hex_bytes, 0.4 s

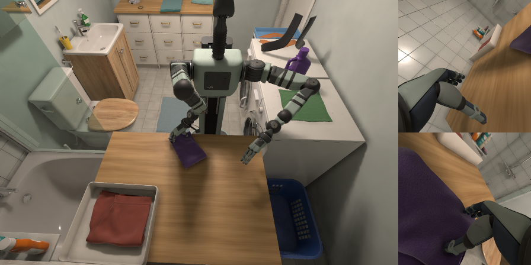R -123 976 651, -1 100 0, -92 -1 -38, 79, tips 13 -6 103, 17 81 106, 3 90 105, -10 90 102. L 250 861 463, -30 90 -31, 64 43 63, 81, tips 12 10 103, 18 -89 104, 3 -89 106, -10 -90 102. Base. Camera 1821, 0 81 58, 100 0 0

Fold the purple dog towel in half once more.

7FD8068168008008000888008008008037FF8038008107F0800800800800800800800800800000800800800800800800800800800800800800800800800
